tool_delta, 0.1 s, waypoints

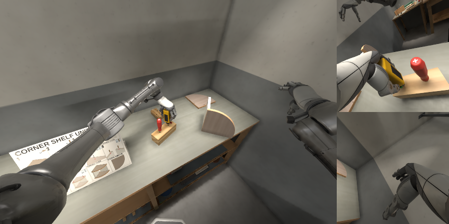R 558 327 448, 39 72 58, -2 -62 78, 104, tips 9 -10 133, 25 112 135, 6 112 136, -11 113 132. L -7 556 567, 3 100 -2, -92 4 40, 40, tips 14 -23 134, 27 -78 136, 6 -80 136, -11 -67 130. Base. Head 2 42. Camera 711, 0 67 75, 100 0 0

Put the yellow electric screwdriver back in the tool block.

R500500500500500500499t500500500m500500500r500500500 L500500499500500499504t499503500i500496500m500495500r500495500 B500500500
